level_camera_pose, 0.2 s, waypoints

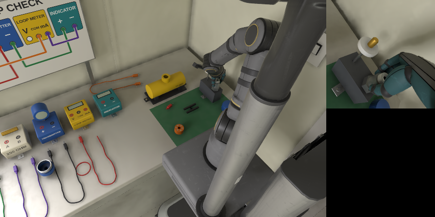R 252 778 808, -1 100 0, 70 0 71, 21, tips 13 21 105, 18 54 105, 3 55 105. Base. Camera 882, 0 77 64, 100 0 0
R563694452499600500570500571021t500500500i500500500m500500500 B500500500

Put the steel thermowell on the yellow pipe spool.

R563686452499600500570500571006t501511497i499493498m500495499 B500499500
